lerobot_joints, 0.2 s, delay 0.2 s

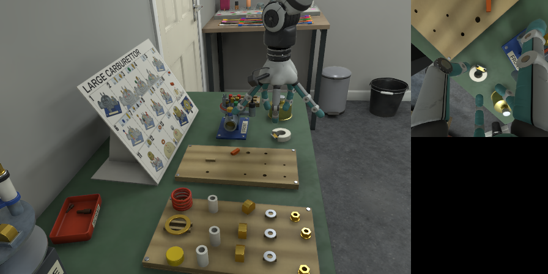R joints 19 26 114 1 40 56, 516 -153 95, 0 1 -100, 25 -97 0, 68, tips 0 -42 146, 110 -35 132, 25 34 147, -25 34 147, -113 -37 129. Torso joints 704. Base. Camera 298 615 492, 44 -74 -51, -88 -47 -7
{"j1.pos": 18.8, "j2.pos": 26.1, "j3.pos": 113.8, "j4.pos": 0.5, "j5.pos": 40.1, "j6.pos": 56.2, "grip.pos": 43, "thumb_x.pos": 0.0, "thumb_y.pos": -42.0, "thumb_z.pos": 146.4, "index_x.pos": 109.7, "index_y.pos": -35.5, "index_z.pos": 132.1, "middle_x.pos": 24.7, "middle_y.pos": 34.0, "middle_z.pos": 146.6, "ring_x.pos": -24.6, "ring_y.pos": 33.6, "ring_z.pos": 146.6, "little_x.pos": -113.1, "little_y.pos": -37.0, "little_z.pos": 128.9, "t1.pos": 703.5, "forward.pos": 0.0, "left.pos": 0.0, "turn_left.pos": 0.0}

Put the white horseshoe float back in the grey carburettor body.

{"j1.pos": 21.6, "j2.pos": 31.7, "j3.pos": 114.5, "j4.pos": 0.6, "j5.pos": 33.9, "j6.pos": 45.0, "grip.pos": 43, "thumb_x.pos": 0.0, "thumb_y.pos": -42.2, "thumb_z.pos": 146.3, "index_x.pos": 113.3, "index_y.pos": -37.4, "index_z.pos": 128.1, "middle_x.pos": 24.7, "middle_y.pos": 34.2, "middle_z.pos": 146.5, "ring_x.pos": -24.7, "ring_y.pos": 33.6, "ring_z.pos": 146.5, "little_x.pos": -113.1, "little_y.pos": -37.1, "little_z.pos": 129.0, "t1.pos": 703.6, "forward.pos": 0.1, "left.pos": -0.1, "turn_left.pos": 0.0}
